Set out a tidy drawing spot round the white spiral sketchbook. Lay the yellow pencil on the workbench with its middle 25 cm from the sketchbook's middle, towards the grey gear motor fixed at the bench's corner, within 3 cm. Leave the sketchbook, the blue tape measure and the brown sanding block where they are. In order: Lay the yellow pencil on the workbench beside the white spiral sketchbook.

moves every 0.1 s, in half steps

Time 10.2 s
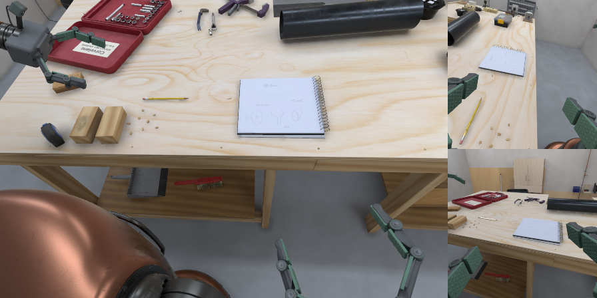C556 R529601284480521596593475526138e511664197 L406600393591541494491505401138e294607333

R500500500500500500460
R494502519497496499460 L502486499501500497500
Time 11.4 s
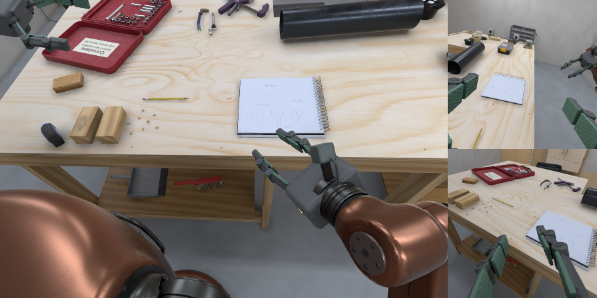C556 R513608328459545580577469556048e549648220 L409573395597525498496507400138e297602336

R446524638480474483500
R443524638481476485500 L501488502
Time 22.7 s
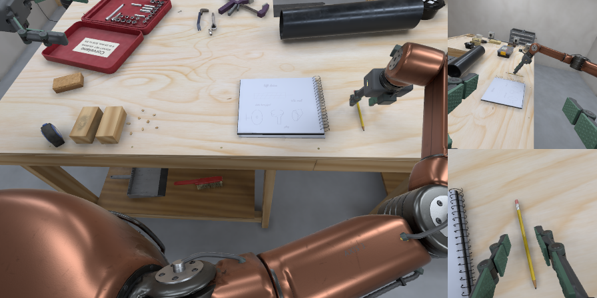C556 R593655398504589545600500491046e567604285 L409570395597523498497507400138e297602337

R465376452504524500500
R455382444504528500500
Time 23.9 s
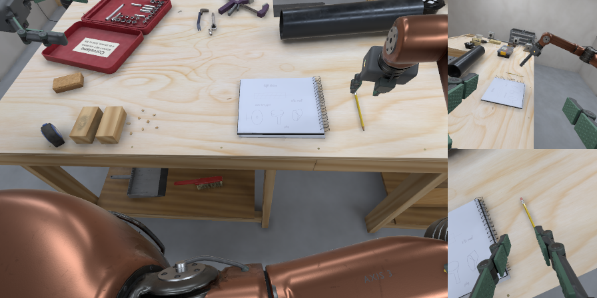C556 R584632387513588546596500474046e572588270 L409570395597523498497507400138e297602337

hold
hold
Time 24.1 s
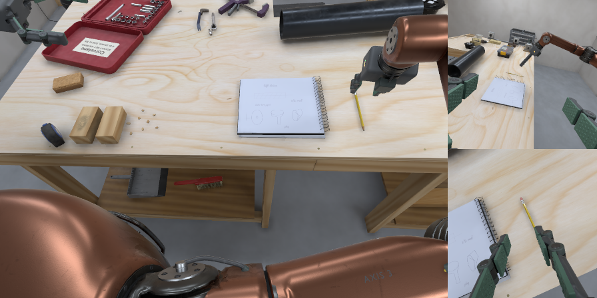C556 R584632387513588546596500474046e572588270 L409570395597523498497507400138e297602337

hold
hold
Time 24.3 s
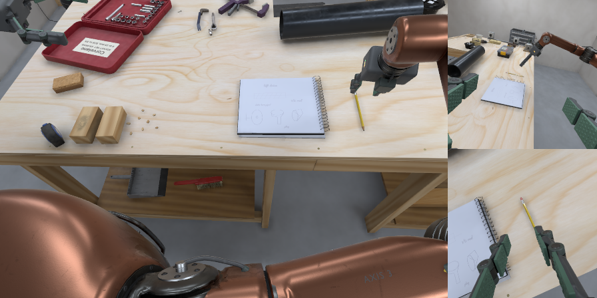C556 R584632387513588546596500474046e572588270 L409570395597523498497507400138e297602337

hold
hold
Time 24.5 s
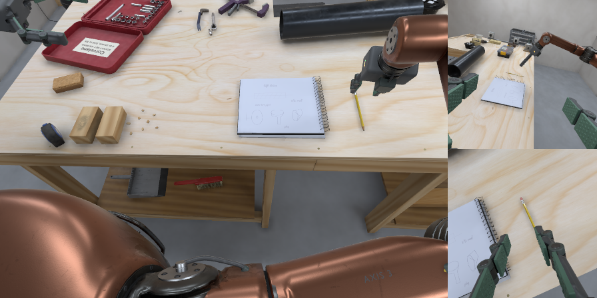C556 R584632387513588546596500474046e572588270 L409570395597523498497507400138e297602337

done
